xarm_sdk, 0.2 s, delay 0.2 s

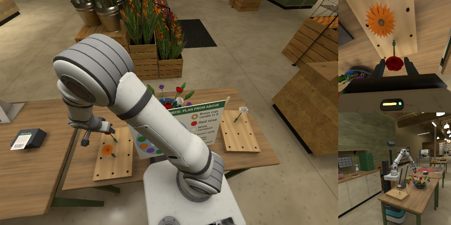R 404 384 191, 24 -9 -97, 33 94 0, 53. Base. Head -14 54. Camera -5 133 830, 57 -14 -81, -24 -97 0
arm.set_servo_cartesian([403.6, 383.7, 190.6, -179.8, 14.9, 160.9])
arm.set_gripper_position(412)
base.move(0.0, 0.0, 0.0)
head.move(-13.7, 53.8)

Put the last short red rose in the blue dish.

arm.set_servo_cartesian([405.6, 383.2, 184.4, -180.3, 14.9, 160.7])
arm.set_gripper_position(365)
base.move(0.1, 0.0, 0.0)
